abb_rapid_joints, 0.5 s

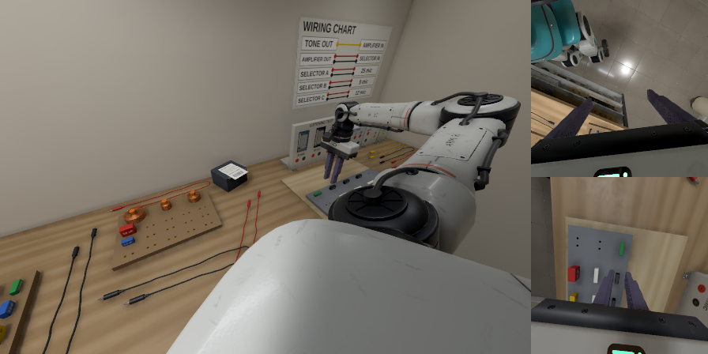R joints 67 122 -83 82 -76 79 -96, 127 -721 945, 0 1 -100, 82 -57 0, 26. L joints 144 77 -102 126 125 -115 55, 270 331 1143, 0 0 -100, 0 100 0, 128. Torso joints 370. Base. Head -64 35. Camera 108 -79 1357, 36 -74 -57, -90 -44 0
T_ROB_R: MoveAbsJ [66.8,122.0,-83.0,81.8,-75.6,79.3,-96.1], vmax, fine, tool0;
T_ROB_R: g_MoveTo 25.7;
T_ROB_L: MoveAbsJ [143.8,77.4,-101.7,125.5,125.3,-115.4,55.1], vmax, fine, tool0;
T_ROB_L: g_MoveTo 128.0;
Set_torso [370.2];
Set_base [0.0,0.0,0.0];
Set_head [-64.2,34.8];

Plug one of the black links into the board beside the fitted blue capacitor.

T_ROB_R: MoveAbsJ [68.0,121.2,-86.8,76.7,-75.2,77.5,-101.2], vmax, fine, tool0;
T_ROB_L: MoveAbsJ [143.9,77.3,-101.6,125.4,125.4,-115.5,55.1], vmax, fine, tool0;
Set_torso [369.4];
Set_head [-64.1,34.8];
